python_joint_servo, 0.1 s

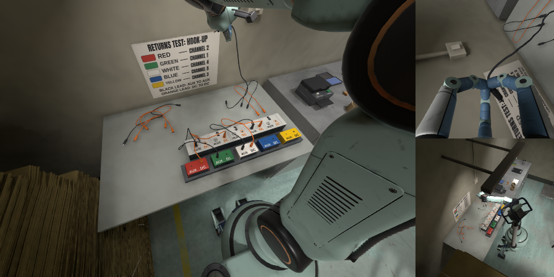R joints -12 2 91 -61 54 -65, 571 -63 1313, 63 -58 -52, 7 71 -70, 0, tips 0 -2 133, 9 8 133, -7 5 132. Torso joints 268. Base. Camera 39 189 1503, 51 -17 -85, -31 -95 0
arm.servo_j([-0.206, 0.035, 1.588, -1.057, 0.948, -1.131])
arm.gripper.move(0.000)
arm.move_thumb(0.000, -0.002, 0.133)
arm.move_index(0.009, 0.008, 0.133)
arm.move_middle(-0.007, 0.005, 0.132)
torso.move(0.268)
base.move(0.000, 0.000, 0.000)

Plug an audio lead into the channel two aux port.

arm.servo_j([-0.269, 0.028, 1.705, -1.099, 1.025, -1.109])
arm.gripper.move(0.022)
arm.move_thumb(0.000, 0.019, 0.113)
arm.move_index(-0.016, -0.009, 0.105)
arm.move_middle(0.018, -0.010, 0.105)
